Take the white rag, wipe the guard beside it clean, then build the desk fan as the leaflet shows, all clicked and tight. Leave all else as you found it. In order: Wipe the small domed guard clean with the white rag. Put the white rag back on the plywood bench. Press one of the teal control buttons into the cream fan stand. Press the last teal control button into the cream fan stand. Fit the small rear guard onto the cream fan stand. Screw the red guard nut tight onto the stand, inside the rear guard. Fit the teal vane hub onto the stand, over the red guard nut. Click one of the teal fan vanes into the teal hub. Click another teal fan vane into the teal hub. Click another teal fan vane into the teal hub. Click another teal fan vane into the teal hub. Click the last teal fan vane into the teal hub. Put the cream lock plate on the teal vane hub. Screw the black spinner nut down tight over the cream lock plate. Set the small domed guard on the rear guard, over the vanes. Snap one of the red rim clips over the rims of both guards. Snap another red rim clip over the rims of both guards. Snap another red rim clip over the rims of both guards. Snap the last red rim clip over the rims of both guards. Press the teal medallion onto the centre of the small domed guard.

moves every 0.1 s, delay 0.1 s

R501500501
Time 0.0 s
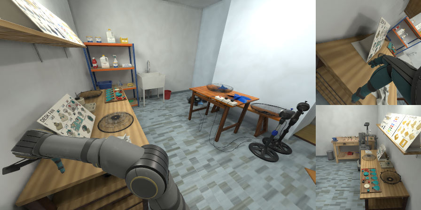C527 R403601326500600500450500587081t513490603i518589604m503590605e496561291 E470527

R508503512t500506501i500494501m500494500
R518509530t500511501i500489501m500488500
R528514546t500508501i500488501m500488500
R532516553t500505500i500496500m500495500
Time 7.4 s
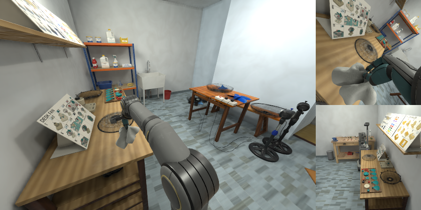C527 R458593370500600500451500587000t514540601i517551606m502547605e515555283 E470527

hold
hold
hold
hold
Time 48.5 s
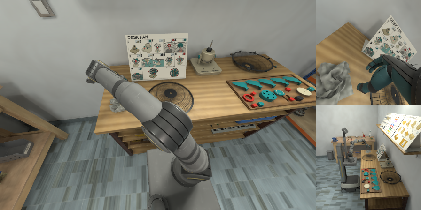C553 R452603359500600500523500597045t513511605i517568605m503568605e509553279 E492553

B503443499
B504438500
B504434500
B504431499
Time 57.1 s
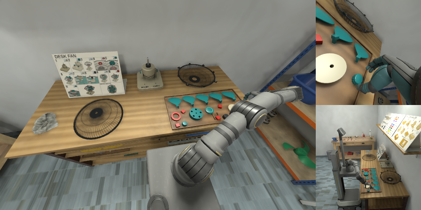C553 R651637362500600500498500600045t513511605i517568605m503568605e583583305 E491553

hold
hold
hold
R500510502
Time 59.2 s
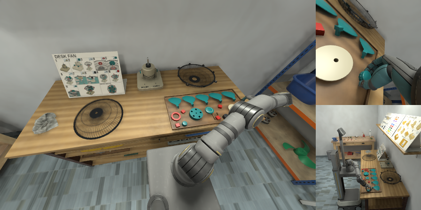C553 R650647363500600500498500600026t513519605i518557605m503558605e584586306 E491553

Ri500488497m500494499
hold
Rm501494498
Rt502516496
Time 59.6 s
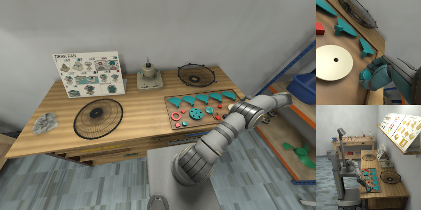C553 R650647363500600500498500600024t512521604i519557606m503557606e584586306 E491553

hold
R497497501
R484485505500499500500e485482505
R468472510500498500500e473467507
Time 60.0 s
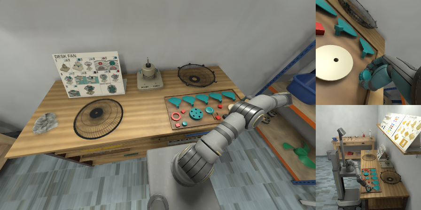C553 R650647363500600500498500600024t513520604i519557606m504557605e584586306 E491553

R453470515500497500500e463459506
R444478516500497500500e460459503
R440487518500496500500
R438491518500496500500
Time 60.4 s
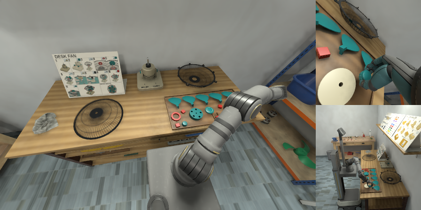C553 R633638368500600500494500600024t513520604i519557606m504557605e568570308 E491553

R438493519499496500500
R438494519499496500500
R438494519500496501500
R438494519500496501500
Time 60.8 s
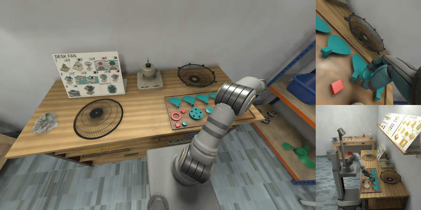C553 R611635375501600500489500599024t513520604i519557606m504557605e556560305 E491553

R438494519500496501500
R438494519499496500500
R439494519500496500500
R438494519500496500500t503516496
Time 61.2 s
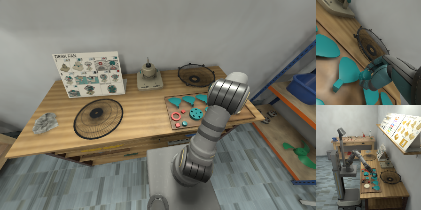C553 R589633382500600500485500599024t513520604i519557606m504557605e547555302 E491553

R439495519500496501500
R439495519500496501500
R439495519500496500500
R438494519500496500500
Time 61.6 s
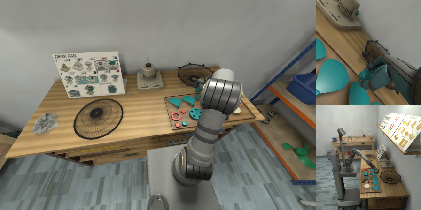C553 R566632389500600500480500598024t514520604i519557606m504557605e540553300 E491553

R438494519500496500500
R438494519500496501500
R439495519500496500500e479504506
R439495518500496500500e477506507
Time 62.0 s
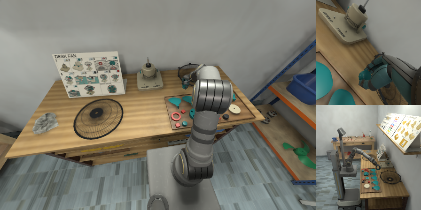C553 R544630396500600500475500597024t514520604i519557606m504557605e534554301 E491553

R438495518500496500500
R438494519500496500500
R439494519501496501500
R439494519501496501500
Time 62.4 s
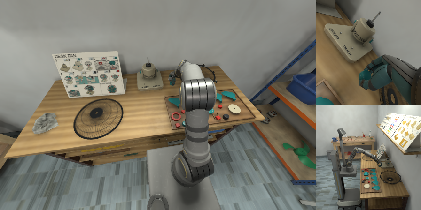C553 R521627402500600500470500595024t514520604i519557606m504557605e525557305 E491553

R439495518501496501500
R439495519500496500500
R439495519500496500500
R439497519500496500500
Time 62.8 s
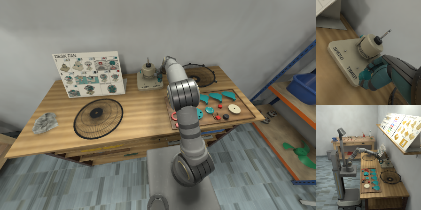C553 R499626409500600500466500594024t514520604i519557606m504557605e517564310 E491553

R441506518501496500500
R446515516501497500500
R461519512501498501500
R477517507
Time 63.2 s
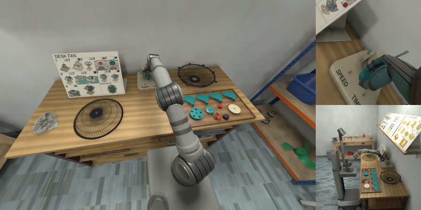C553 R478628415501600500461501592024t514520604i519557606m504557605e509575317 E491553

R491511503501499501500
R497506501
hold
hold
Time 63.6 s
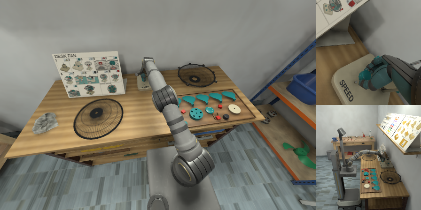C553 R474632417500600500460500592024t514520604i519557606m504557605e508578318 E491553

hold
hold
Ri498488496m500496499
hold
hold
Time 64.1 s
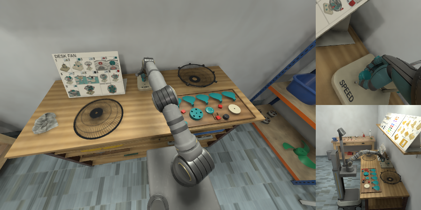C553 R474633417500600501460499592024t514520604i518557605m504557605e508578318 E491553

hold
hold
R502499500
hold
hold
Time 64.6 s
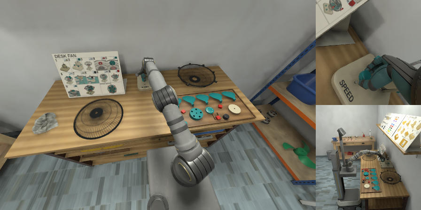C553 R474633417500600501460499592024t514520604i517557605m503557605e508577318 E491553

hold
R502509496499500500500t500517496
R503518493
R503519493
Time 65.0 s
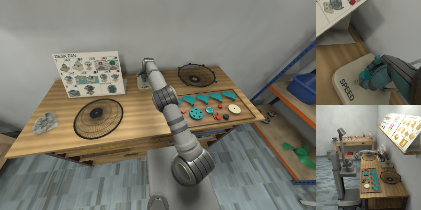C553 R475635416500600500460500592024t513520604i517557605m503557605e508577318 E491553

R502514496
R501508499
R501506500
R501504500
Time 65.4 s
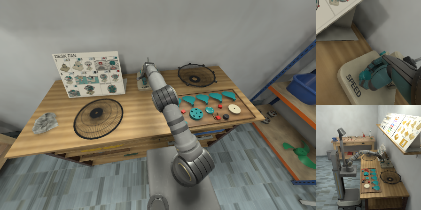C553 R475639415500600500460500592024t513520605i517556605m503557605e508577318 E491553

R501504500
hold
hold
hold
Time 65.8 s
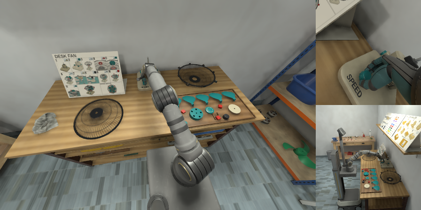C553 R475640415500600500460500592024t513520605i517556605m503557605e508577318 E491553

R501501500
R501500500
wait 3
R501502500
R501503500
hold
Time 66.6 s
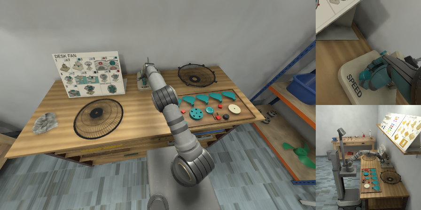C553 R475640415500600500460500592024t513520605i517557605m503557605e508577318 E491553

hold
R502503500
R501503500
R501502500
hold
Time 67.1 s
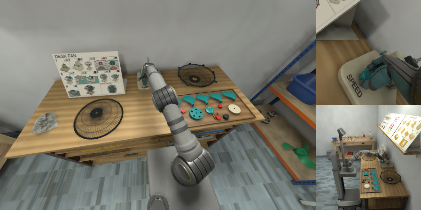C553 R475640415500600500460500592024t513520605i517557605m503557605e508577318 E491553

R501501500
R502500501
hold
R502500499
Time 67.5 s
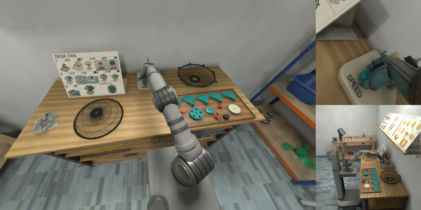C553 R475640415500600500460500592024t513520605i517557605m503557605e508577318 E491553

R502499498
R502500499
R501502500
R501503500
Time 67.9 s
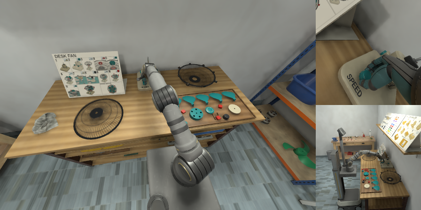C553 R475640415500600500460500592024t513521605i517557605m503557605e508577318 E491553

hold
R502503500
R502503499
R501502499
R500501499
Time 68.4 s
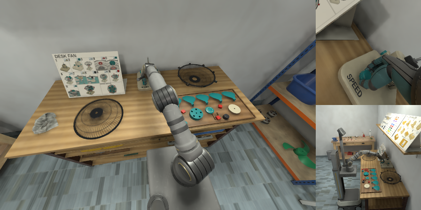C553 R475640415500600500460500592024t513521604i517557605m503557605e508576318 E491553

hold
R499500500
hold
hold
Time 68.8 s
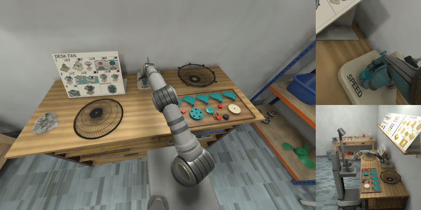C553 R475640415500600500460500592024t513521605i517557605m503557605e508577318 E491553

R500498502
R501498501
R501500501
R501502500
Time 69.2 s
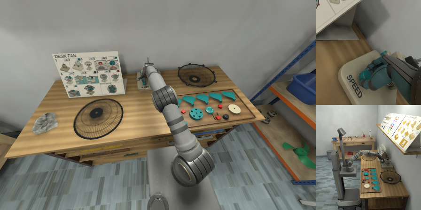C553 R475640415500600500460500592024t513521605i517557605m503557605e508577318 E491553

R500504500
R500504500
R500504500
R501504500
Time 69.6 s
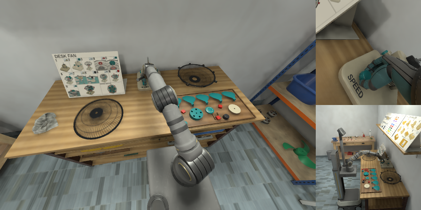C553 R474641415500600500460500592024t512521605i517557605m503557605e508577318 E491553

R501505500
R501506500
hold
hold
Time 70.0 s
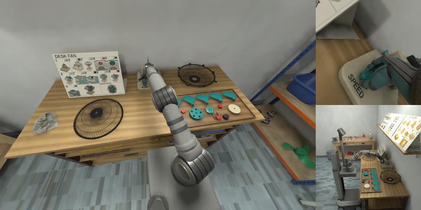C553 R474642415500600500460500592024t512521605i517557605m503557605e508578319 E491553

hold
R500505500499500499500
R501504500498500499500
hold
R500500501500500500500
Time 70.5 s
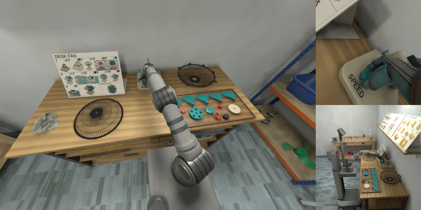C553 R474642415500600499460501592024t512521605i517557605m503557605e508578319 E491553

hold
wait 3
Rt503520493i500487496m501494498
R500499499t504530488i500480493m501491497
R500499493t504531487m501490497
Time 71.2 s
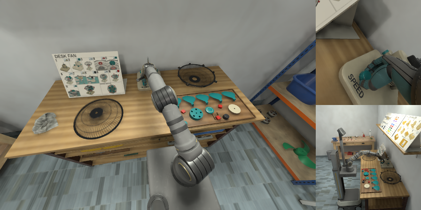C553 R474642415500600499461501592024t512520604i518556605m504557605e508578318 E491553

R499499487t504532487i499478492m500489497
R498499480i498477491m500488496
R497499474t504528488i497475490m500486495
R496500469i497473490m501484494
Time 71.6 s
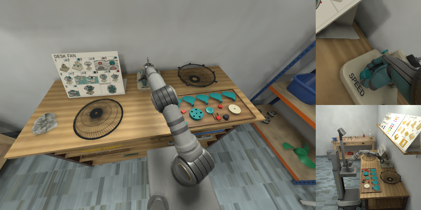C553 R475642411500600501461500592023t511524604i519559606m503560606e507573314 E491553

R495500466
R496500465t509527488i503475491
R495500465
R495500465i502474490m502482493
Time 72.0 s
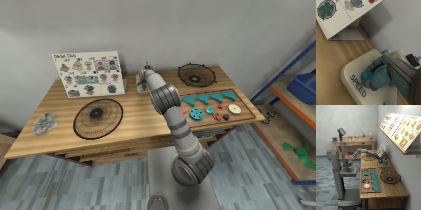C553 R474642402500600501461499592023t509524604i515560606m502561606e508566307 E491553

R495500464
R495500463t507527488i501475491m502484494
R496500466
R496500475
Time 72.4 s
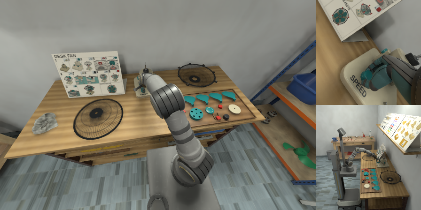C553 R472642391500600501461499592023t509524603i516559606m502561606e508560300 E491553

hold
hold
hold
hold
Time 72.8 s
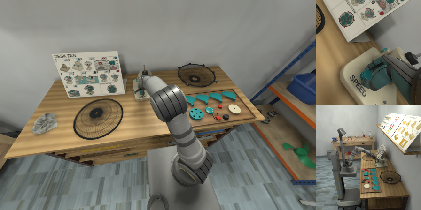C553 R472642388500600500461500592023t509524603i518559606m503561606e508559298 E491553

R499500495
R499500493499500500500
R497500484499503501500
R496500473500507501500
R494500464499509500500
